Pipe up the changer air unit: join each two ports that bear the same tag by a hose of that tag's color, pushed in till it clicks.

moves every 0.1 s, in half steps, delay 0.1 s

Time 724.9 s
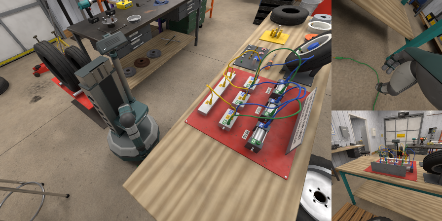C551 R440832363498600505542505409035t515522624i524572625m507572625e423690389

hold
hold
R506518486
R515536470
R523556451497500500500
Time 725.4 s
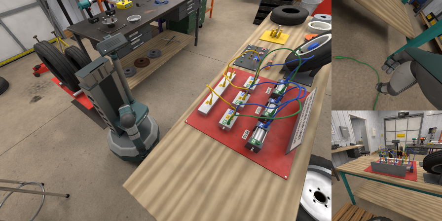C551 R440835362498600505542505409035t515522624i524572625m507572625e423693388

R530566440496498498500
R533574435496500498500
R534574436496500498500
R532576438496500498500
R531576439496500498500
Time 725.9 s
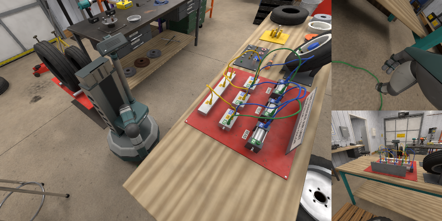C551 R448852347499600503543503410035t515522624i524572625m507572625e428711380

R526574449496500498500
R520568460
R513564472
R508562482
R503558492
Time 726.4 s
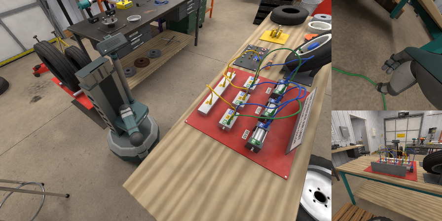C551 R454871334500600501543501410035t515522624i524572625m507572625e430732375

R501550499
R500538500
R500526500
R500512500
R500504500
